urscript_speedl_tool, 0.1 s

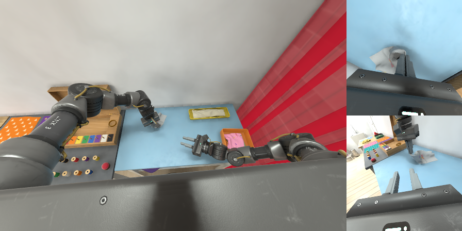R 64 681 256, -88 28 39, 40 0 91, 28. L -144 743 395, 5 100 4, -88 6 -47, 2. Base. Head -5 57. Camera 838, 0 84 54, 100 0 0

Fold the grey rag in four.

speedl(in_tool([0.000, 0.000, 0.000, 0.00, 0.00, 0.00]), a=5) # right
rq_move(189) # right
speedl(in_tool([0.025, -0.010, -0.102, 0.00, 0.00, 0.00]), a=5) # left
rq_move(255) # left
set_base([0.000, 0.000, 0.00])
set_head([0.00, 0.00])
